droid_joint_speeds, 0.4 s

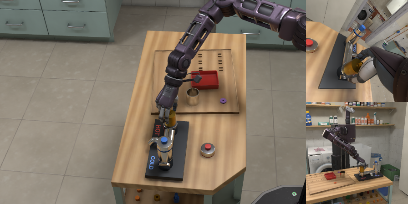R joints 96 66 -126 94 106 -24 -23, 498 -291 106, -1 0 -100, 79 61 -1, 50, tips 13 8 104, 20 71 106, 5 71 105, -9 34 55, -18 33 50. Torso joints 760. Base. Camera 886 755 1319, -21 -67 -72, -93 35 -6

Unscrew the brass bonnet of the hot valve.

[-0.07, 0.05, 0.09, 0.37, -2.05, -0.30, 2.72, 0.38, 0.000, 0.000, 0.000, 0.000, 0.000, 0.000, 0.000, 0.000, 0.000, 0.000, 0.000, 0.000, 0.000, 0.000, 0.000, 0.000, 0.000, 0.000, 0.000]
